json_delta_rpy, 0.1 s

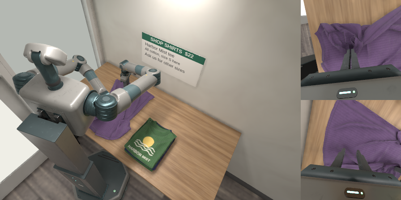R 632 -83 132, 0 1 -100, -100 0 0, 46. L 342 3 82, 7 24 -97, 96 -29 0, 4. Base. Camera -360 -584 1319, 60 17 -78, 31 -95 4

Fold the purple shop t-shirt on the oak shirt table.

{"right": {"position": {"x": 0.2, "y": -0.3, "z": -0.2}}, "left": {"position": {"x": -5.0, "y": -3.1, "z": -0.1}, "rotation": {"roll": 0.0, "pitch": 0.0, "yaw": -0.3}, "grip": 0.00}, "base": {"forward": 4.5, "left": 1.2, "turn_left": 0.4}}
